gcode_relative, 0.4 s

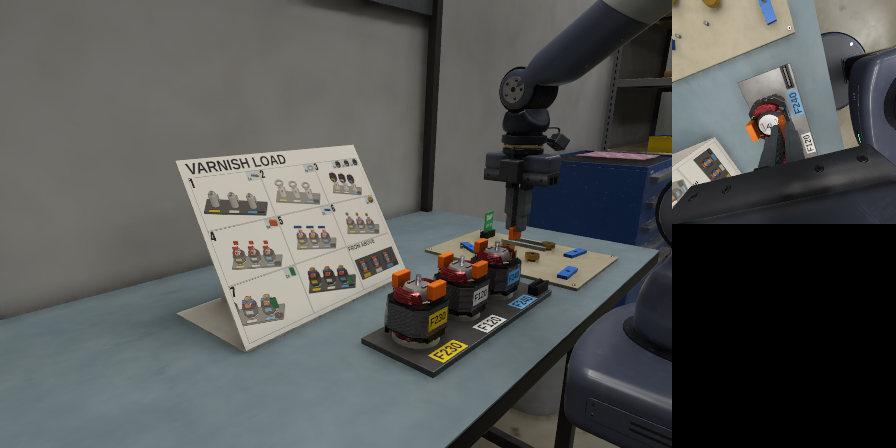R 337 -65 139, 0 -1 -100, -100 4 0, 7. Base. Camera 8 691 331, 70 -67 -25, -70 -72 0

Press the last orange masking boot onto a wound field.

G91 G1 X-1.9 Y4.4 Z-5.7 A0.3 B-0.3 C1.5 S0.0
